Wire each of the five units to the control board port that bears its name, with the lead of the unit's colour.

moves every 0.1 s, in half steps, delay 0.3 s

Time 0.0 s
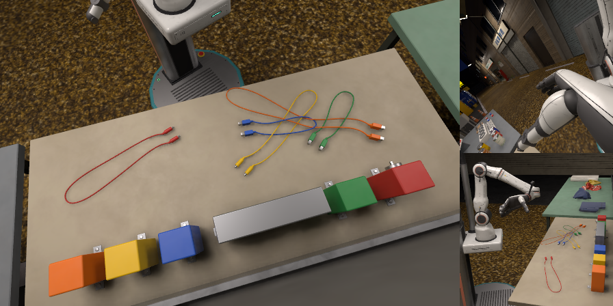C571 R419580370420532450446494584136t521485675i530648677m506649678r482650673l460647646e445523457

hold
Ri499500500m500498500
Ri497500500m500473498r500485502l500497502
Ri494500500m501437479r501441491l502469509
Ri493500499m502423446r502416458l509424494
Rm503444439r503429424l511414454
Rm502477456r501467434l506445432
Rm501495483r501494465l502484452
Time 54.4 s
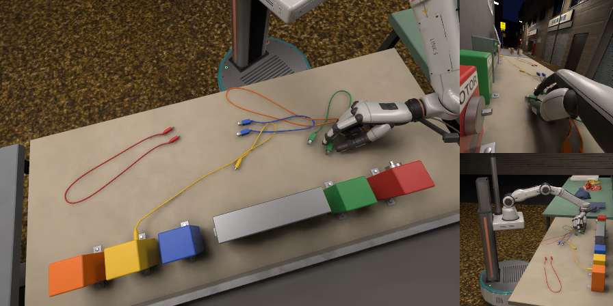C571 R584671312455581463412466533000t537574669i530618678m509562605r486557594l469555585e598588410

Rt497493502
Rt499490502
Rt502495501i500489500
Rt507499500i502492502
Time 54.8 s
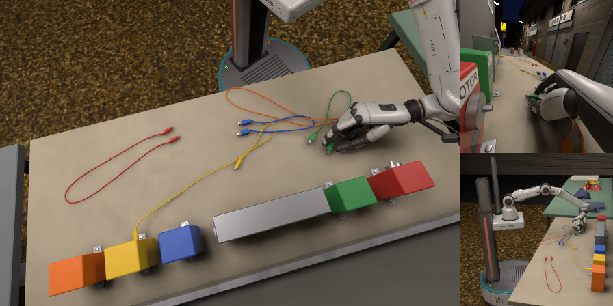C571 R585672312455581463412466533000t537575668i530618678m509562605r486557594l469555585e598588410

Rt507506499i503492502
Rt501511497i502491501
Rt496508498i501492501
Rt494502499i500492501
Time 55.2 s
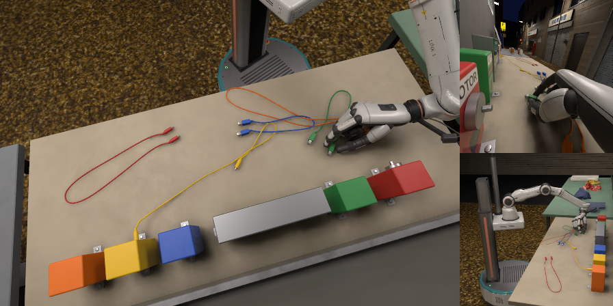C571 R585672312455581463412466533000t543574668i532610680m509562605r486557594l469555585e598588410

Rt490499499i500492501
R498498501t492499499
Rt496500498i499492501
Rt500501498i499492500
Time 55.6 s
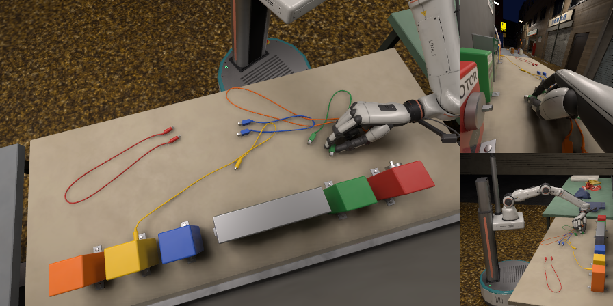C571 R585672312455581463412466533000t540578667i532606681m509562605r486557594l469555585e598588410

Rt500503499i499491500
Rt500506499i498487499
hold
R499498503t502504500
R498478501t504506498
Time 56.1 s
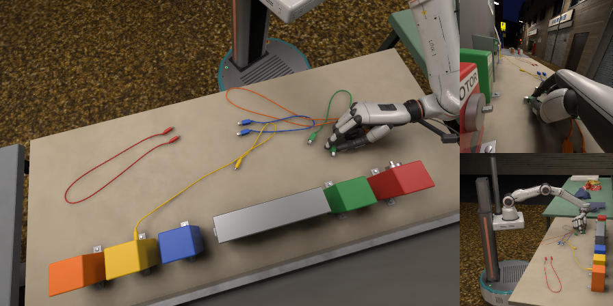C571 R584671312455581463412466533000t535575667i532604683m509562605r486557594l469555585e598588410

R498458501501500497500t503508496
R497452502499496484500t500511495
R493464504499490472500t500512494
R490472506498490466500t500513493
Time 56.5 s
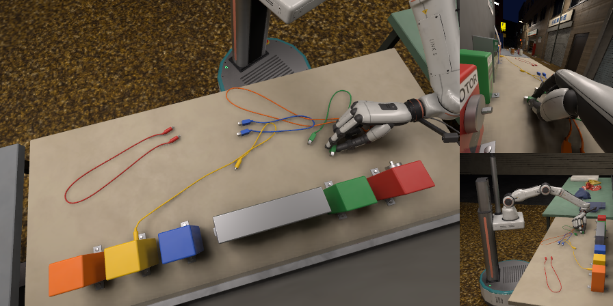C571 R584668312455581463412466533000t538574670i531602683m509562605r486557594l469555585e597585411

R490476506500490465500
R491476505500490465500
R491478505500490465500
R489480505500488465500
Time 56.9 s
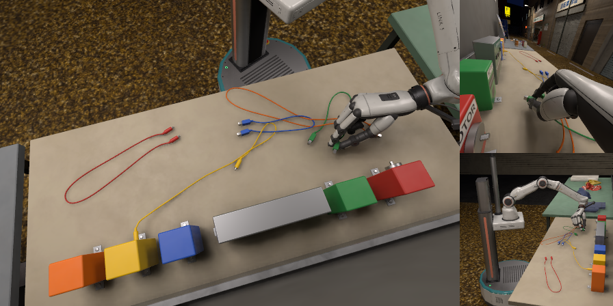C571 R584662312472587460406482528000t538576669i531602683m509562605r486557594l469555585e592569416

R486480504500488465500
R486482504500488465500
R485484502500488465500
R484484501500488465500
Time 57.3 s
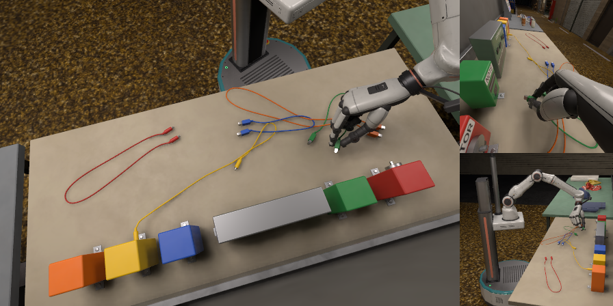C571 R584658312499591458402508520000t538576668i531603683m509562605r486557594l469555585e583554423

R482486502500490465500
R482488502501488467500
R481490500500488465500
R481492500500488465500
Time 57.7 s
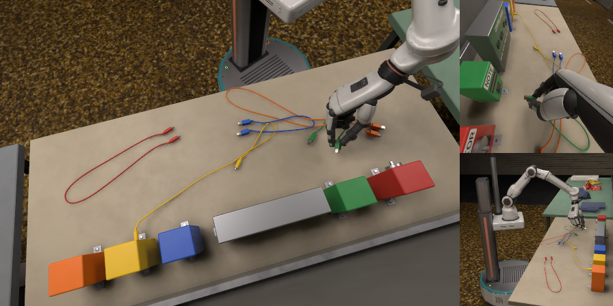C571 R583655312526587458406533511000t538576668i531603683m509562605r486557594l469555585e573544429

R479494501500488465500
R480494498498488466500
R480496498498488466500
R480498498500488465500
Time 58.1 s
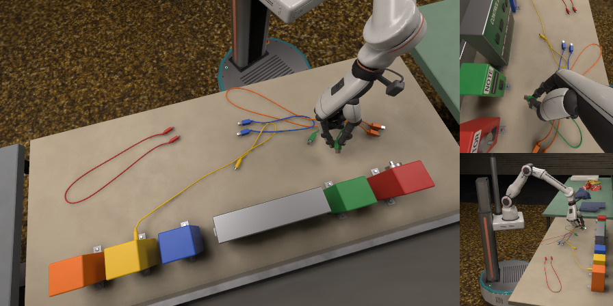C571 R580653312551576460418557503000t538576668i531603683m509562605r486557594l469555585e564540433

R477500498500488465500
R476500496498488466500
R478502495498488466500
R479502492497490469500
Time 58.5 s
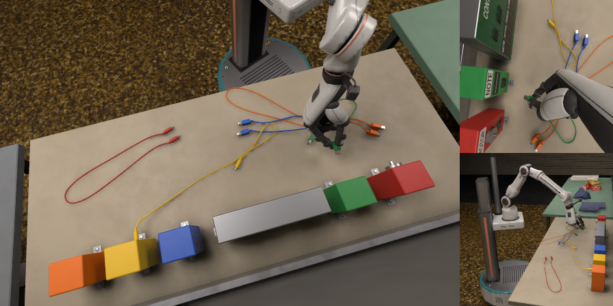C571 R577651311571560464435576496000t538576668i531603683m509562605r486557594l469555585e556541432

R476502491499492475500
R474502488499494487500
R475502487
R484502493499500498500
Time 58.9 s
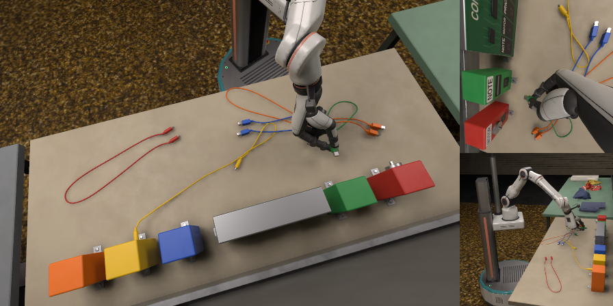C571 R572651310587539470457590491000t538576668i531603683m509562605r486557594l469555585e545547425

hold
R501498502
hold
R501498502
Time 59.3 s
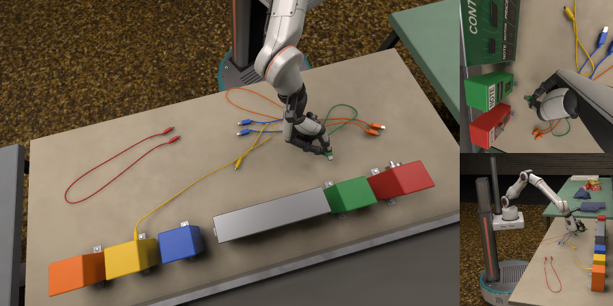C571 R568651307589535472461591489000t538576668i531603683m509562605r486557594l469555585e543550423

R502506492497500502500
R503514479493498504500
R505522466488498507500
R506524456485498509500
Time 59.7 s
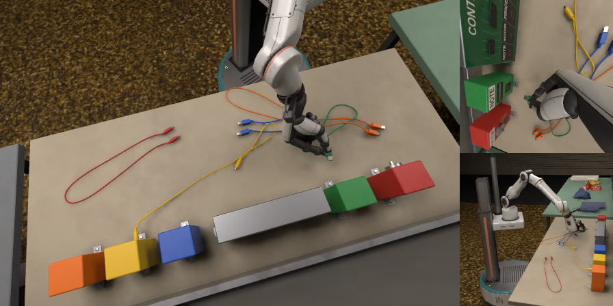C571 R568652306589535471460591489000t538576668i531603683m509562605r486557594l469555585e543550422

R509516454489498509500
R511506460493500507500
R508498471
R505498481
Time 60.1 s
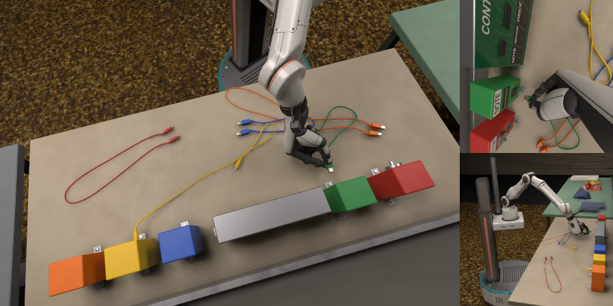C571 R569657298588537471456588481000t538576668i531603683m509562605r486557594l469555585e544554419

R503496489
hold
hold
hold
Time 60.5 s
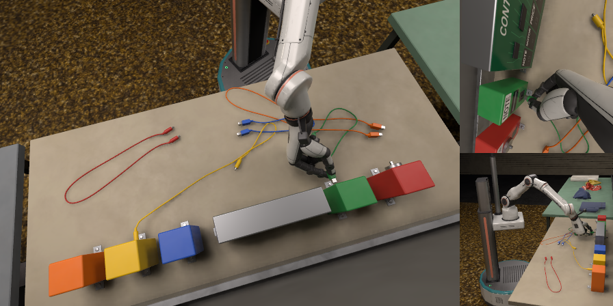C571 R570657292587539470454586479000t538576668i531603683m509562605r486557594l469555585e545559415

hold
hold
R500496504
hold
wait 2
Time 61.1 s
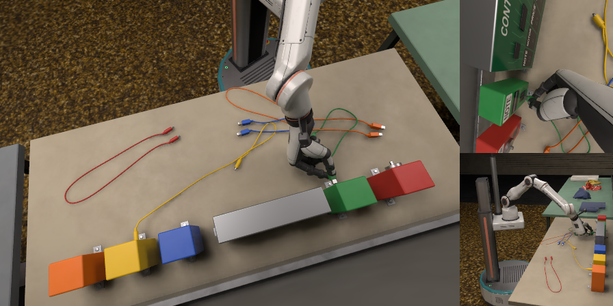C571 R570657292587539470454586479000t538576668i531603683m509562605r486557594l469555585e545559415

R502496499499500498500
R500496496496500498500
R500498493
R501498494501500497500
R501498497502500492500
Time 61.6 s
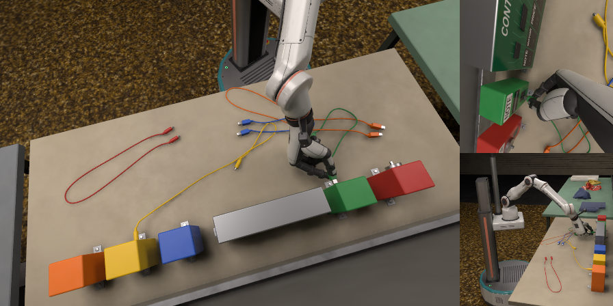C571 R571657291587537469455587478000t538576668i531603683m509562605r486557594l469555585e545559414

R496498498502500487500
R500496500501500497500
R504494502497500511500
R507492503494500518500
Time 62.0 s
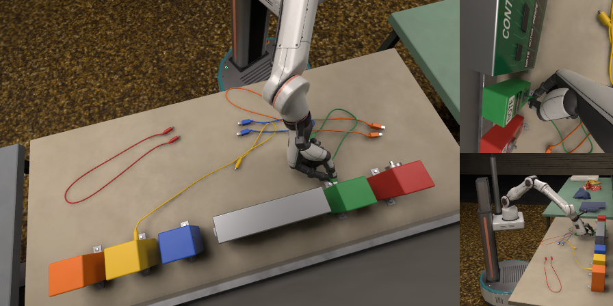C571 R571657290589534470459589479000t538576668i531603683m509562605r486557594l469555585e544561413

R506496501494500518500
R503498501498500504500
R500498500501500490500
R499498498503500489500
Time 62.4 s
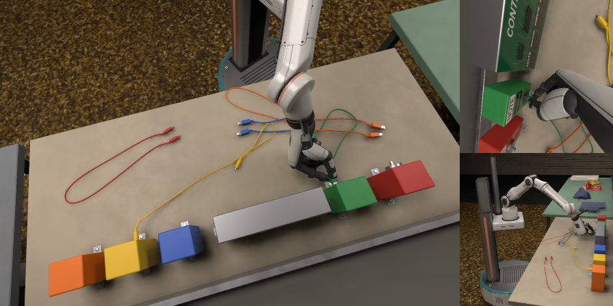C571 R571657289586541469451584477000t538577668i530603683m509562605r486557594l469555585e546559414

hold
hold
hold
R503496501498502504500
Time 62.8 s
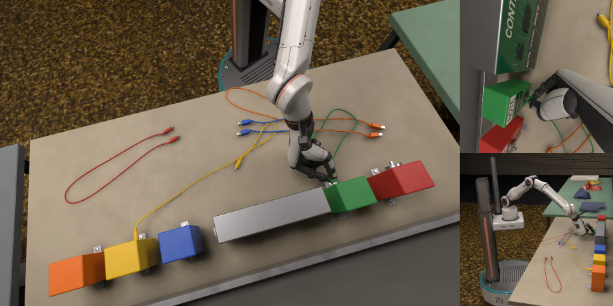C571 R571657289588537469455587478000t538577668i530603683m509562605r486557594l469555585e545561413

R504494500499502506500
R502494499503498498500
R500494496505496490500
R501498494499498494500
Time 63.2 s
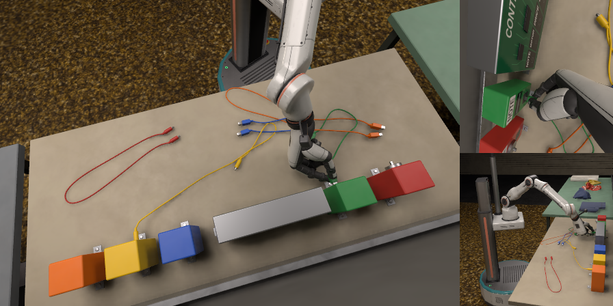C571 R571657289586539468453586478000t538577668i530603683m509562605r486557594l469555585e546560414

R505500497490502504500
R511496498491504515500
R512494500495506522500
R509492495502504511500
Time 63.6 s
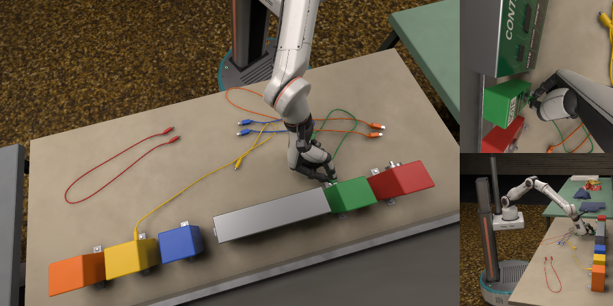C571 R571657288588536469456588479000t537577668i530604683m509562605r486557594l469555585e544562412

R504492491506498499500
R499494491503496493500
R500496493497496492500
R501496494496498493500
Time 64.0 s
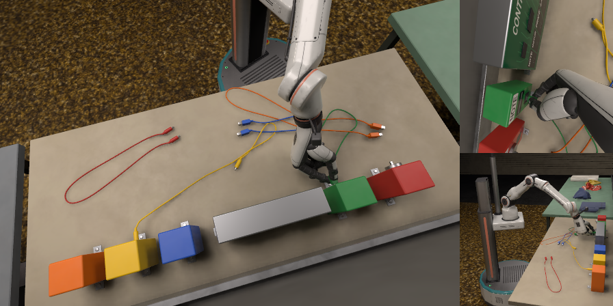C571 R572657288583544466448583480000t537578667i530605683m509562605r486557594l469555585e548559414

R504496495
hold
hold
Rt505474510i500508499
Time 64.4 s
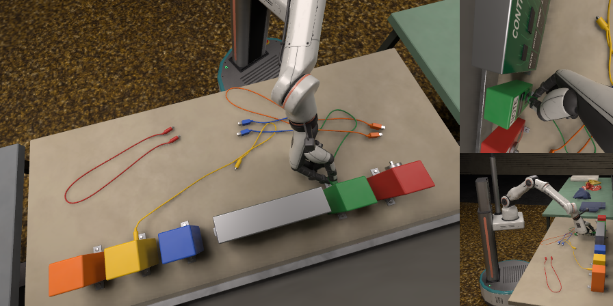C571 R571657287586540468452585480000t537578667i530605683m509562605r486557594l469555585e546561413

Rt507459513i499508499
Rt507453512i499508499
Rt499489503i499510499
Rt497515496i501504500
Rt493531493i501501500
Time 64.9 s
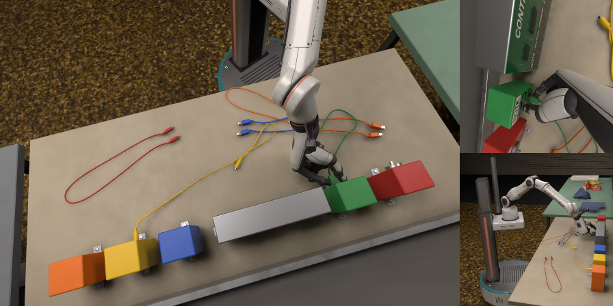C571 R572656286586540468452585479016t540550678i529611682m509562605r486557594l469555585e546562413

Rt495527492i502497500
Rt499511496
Rt501499500i500501499
Rt501494502i499505498
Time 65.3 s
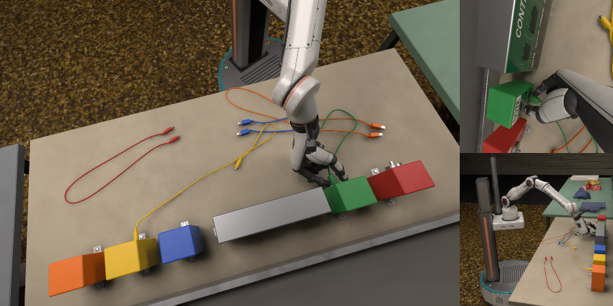C571 R572657286586540468452585479002t535565674i530615682m509562605r486557594l469555585e546562412

Ri499507498
Rt500497501i500504498
R498498504t499499500i500504498
R489496502t499499500i500499498
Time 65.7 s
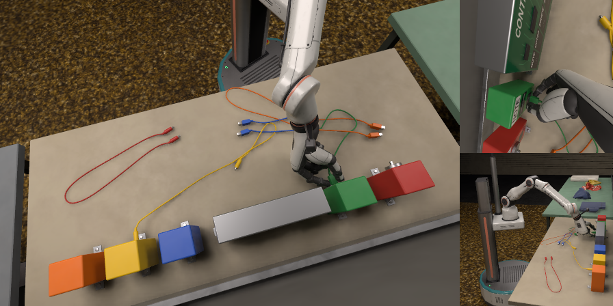C571 R572657286586540468452585479004t536564674i530617680m509562605r486557594l469555585e546562412

R478494499
R469492503i500498500
R466490509
R476490510
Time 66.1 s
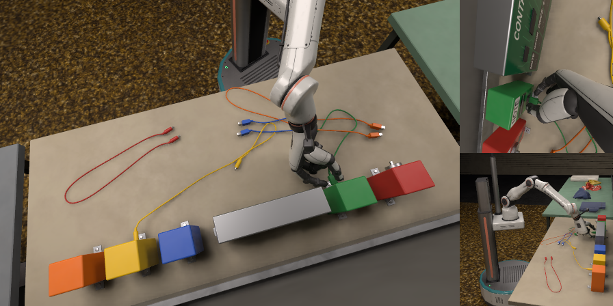C571 R569656286586540468452585479007t535563674i530619678m509562605r486557594l469555585e545562412

hold
hold
hold
R501484502499500506500t496482502i492498500
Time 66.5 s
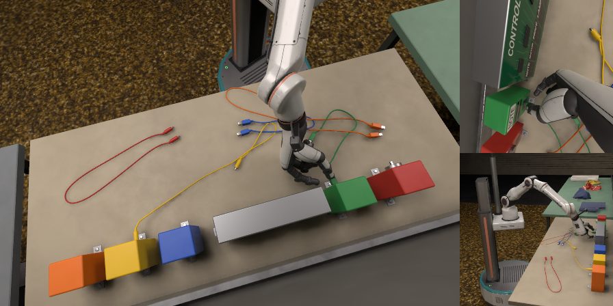C571 R564655287586540468452585479006t535563674i530618678m509562605r486557594l469555585e543561413

R501472502497500511500t490470496i491492496
R505472504497500521500t489473486i493489488
R509482504495502529500t492484479i499488483
R514488503492502533500i502489483
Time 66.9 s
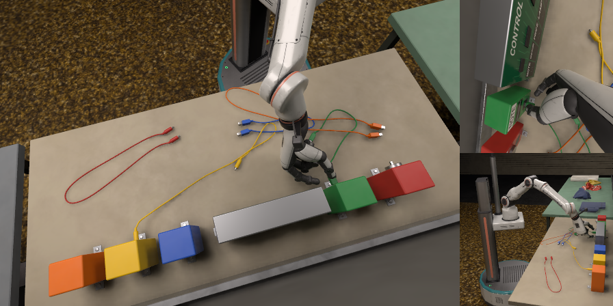C571 R564653287584543468449583478020t531548675i523615677m509562605r486557594l469555585e544559414

R515494505493502535500t499501492i502489490
R515500505493504535500t501508499i502490496
R515502505493504535500t501507500i501494499
R513502506493502535500t501506500i501495500
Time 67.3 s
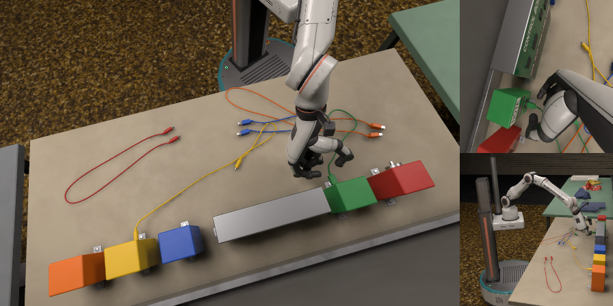C571 R566651287572560464431568475026t523533654i523599657m509562605r486557594l469555585e551553419

R512502504493502535500t500502500
R511504503493504535500
R514506503493504535500t500501500
R513504502493502535500t500500499i500497499
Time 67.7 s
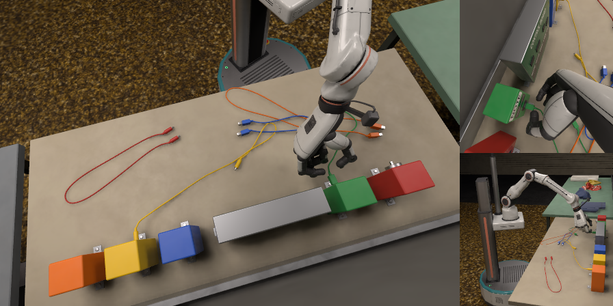C571 R568653288554574460416547473014t524541655i525592657m509562605r486557594l469555585e558550421

R511506503493502535500t501505498i501492497m500500497r500500497l501501497
R509510504493504535500t500501500i500498500m500499500r500500499l501500500
R508514502495504534500i499502501m500500501r500500501
R506518501495504529500r500500502
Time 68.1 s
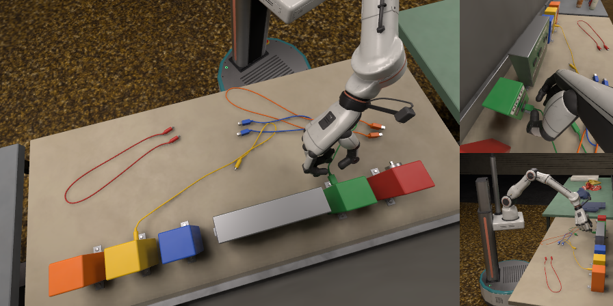C571 R569655288534583456407523473011t524543654i525588656m509562605r486557593l470555584e565550421

R503520501495502522500
R501526502496502512500i500501500
R499530503
R499526503
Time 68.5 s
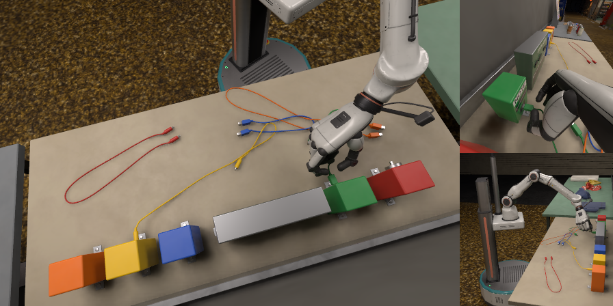C571 R570659288515587452403502474012t524543654i525590657m509562605r486557594l470555585e571554419

R501514502500500500500
hold
hold
hold
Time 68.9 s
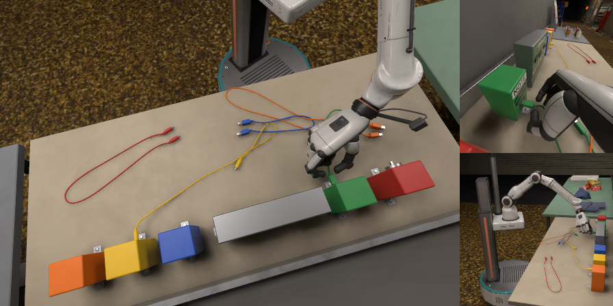C571 R570665288513586451403500475012t524543654i525590657m509562606r486557594l470555585e572557417

Rt500505500i500495500
hold
Ri500495500
Rt500503500i501495500
Ri501495500
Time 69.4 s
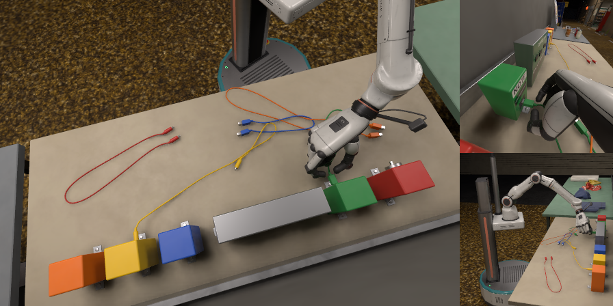C571 R570665288513587452403500475007t524546654i525587657m509562605r486557594l470555585e572557417

Rt500502500i501494500
Rt500503500i500494500
Rt500503500i500494500
Rt500504500i500499499
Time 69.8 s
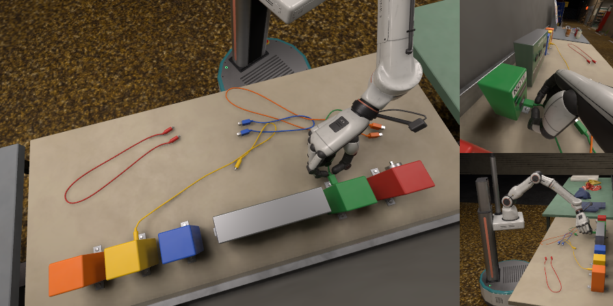C571 R570665288513587452403500475002t524549655i526583657m509562605r486557594l470555585e572557417

Rt501504497i501494496m500500499r500500499l500501499
Rt502514492i503485490m500500496r500500496l500501497
Rt503523486i505476484m500499495l501500496
R501498497500502500500t504526485i506474483m500500495r500500496l501501496
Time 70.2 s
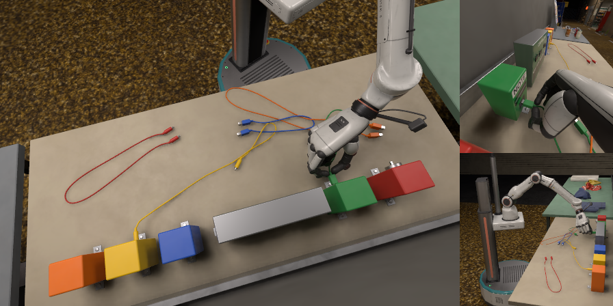C571 R570665288513587452403500475000t524551655i526580658m509562605r486557594l470555584e572557417

R505496490500506500500t504527485m500500495r500500496l501501496
R508494483500510500500i506473482m500500496r500500496l501501496
R512492478498510501500m500500496r500501496l500501497
R513492475498508501500m500500496r500501496l500501497
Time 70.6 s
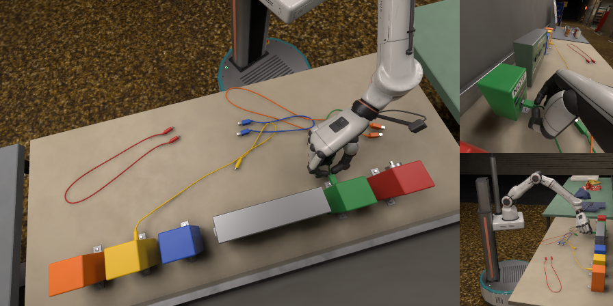C571 R570665287512587452403500476000t523551655i526580657m509562600r486557589l470556580e573557417

R512492481499506498500
R512492478499502498500m500500496r499501496l500501497
hold
R510492482498498501500m500501497r499501497l500501498
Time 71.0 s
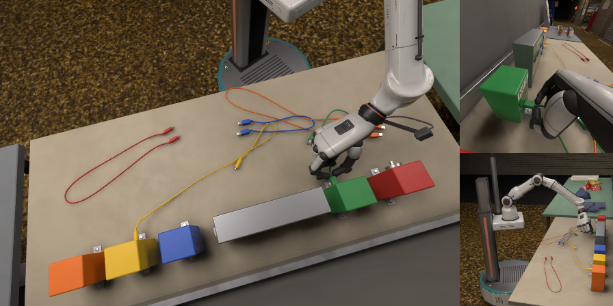C571 R570665286508587451401500485000t521551655i526580658m509562594r486558584l470558576e575562414

hold
Rm500502498r500502498l500501499
R508492486498494501500
R503494493498488501500
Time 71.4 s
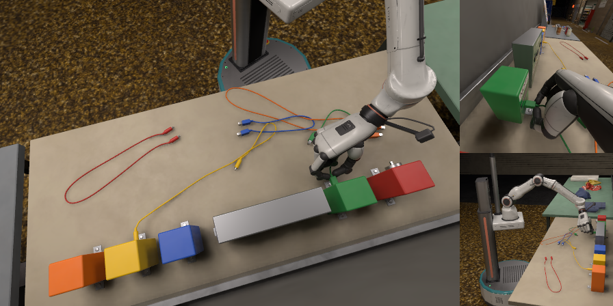C571 R571665285507587451401501486000t520552654i526580658m509563590r486559581l469559573e575563413

R502494499500486500500
R499496503501488502500
R499496506501492502500
hold
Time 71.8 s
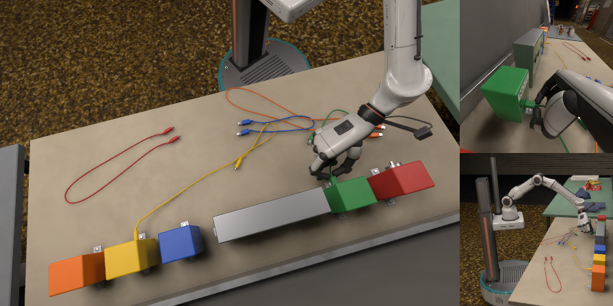C571 R570665285510586450402501482000t521551655i526580658m509564589r486560579l469560572e574561414

Rt503527484i506474483r499501500
hold
hold
Rt503524486i505478485m500500501r500500501l501499501
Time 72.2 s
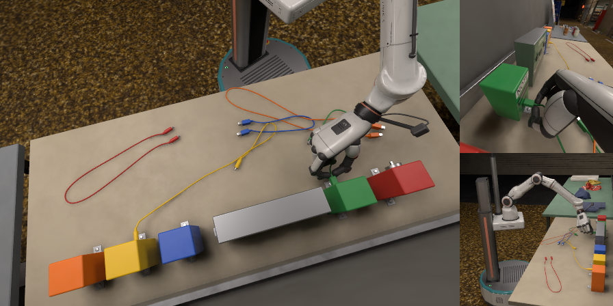C571 R570665286512587452402501478000t525552655i526577656m509564589r486560579l469560572e573559415

Rt501511494i502492493m500500503r500499502l500500503
Rt499495500i499509498m500498509r501497509l502496507
Rt499489502i498515500m499498514r500498507l501498506
Rt499487502i498516500r500499505
Rt500492500i499510501m500500507r500500503l500500502
Rt500498498i500502500m500500503r500500503l500500502
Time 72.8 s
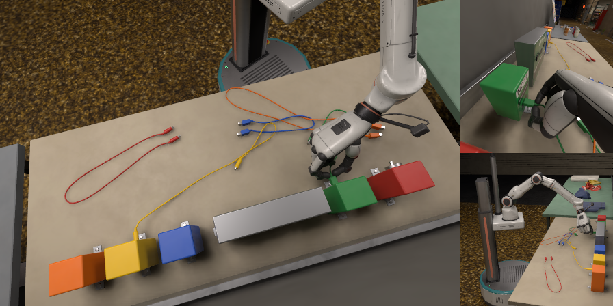C571 R571665286512587452403501478000t525551654i526581655m509562595r486558585l469557577e573559415

Ri500498500r500500503l500500502
Rr500500503l500500502
Rr500500503l501500502
R500486504r500499502
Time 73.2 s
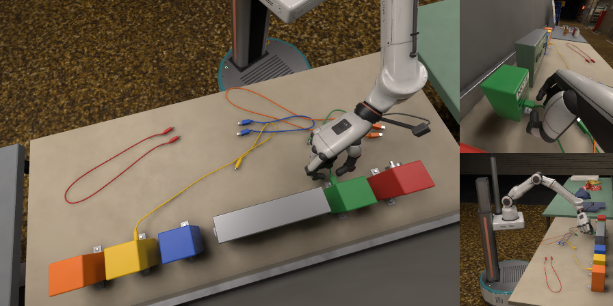C571 R570665286511587451403500478015t524541655i525593656m509561605r486558590l469557581e573559416

R498464508r500499502l501499502
R496444524500506500500
R494434544500518500500
R499440559500526500500
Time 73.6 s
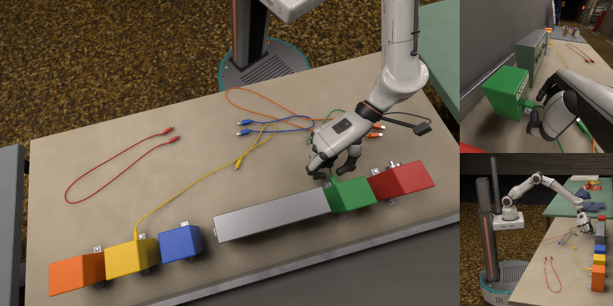C571 R570661286511587451403500478015t524541654i524592656m509561605r486557593l470556583e573557417

R505460565500532500500
R509480565501534502500
R510492562501536502500
R509500560502534499500
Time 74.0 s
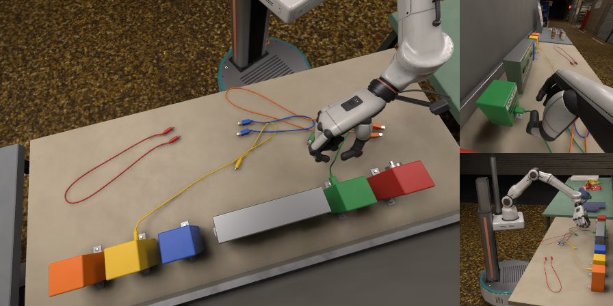C571 R570649298503586449400501495015t524541654i524592656m509561605r486557594l470555584e574549424

R508510559502534499500
R505516558501534502500
R506524560501534502500
R505526561503534501500
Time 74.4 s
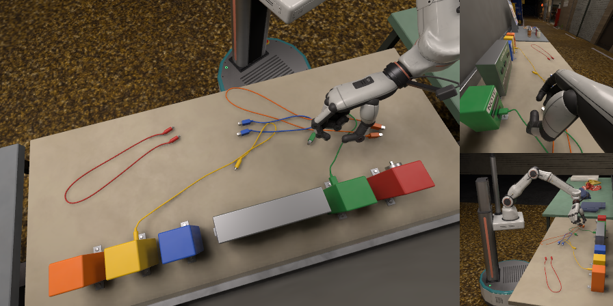C571 R571649311490586450402501521015t524541654i524592656m509561605r486557594l470555584e578549426

R504526556502528499500
R503524547502522499500
R501520539503516501500
R499512529503510501500
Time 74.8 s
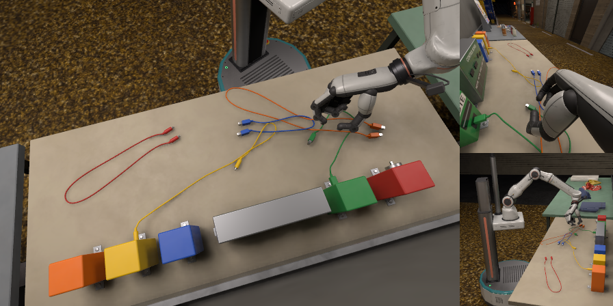C571 R572655323479586454410501543015t524541654i524592656m509561605r486557594l470555584e582551425

R500504514500504500500
hold
hold
hold
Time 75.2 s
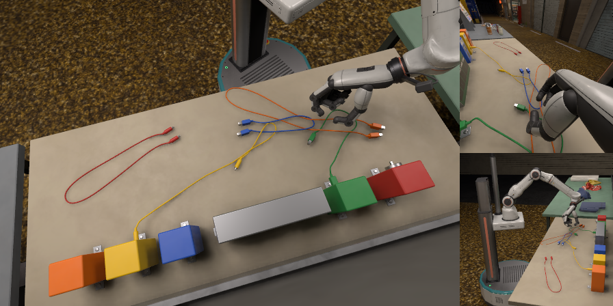C571 R572658329475586456414500550015t524541654i524592656m509561605r486557594l470555584e583551425

hold
R498500501
R497500499
hold
hold
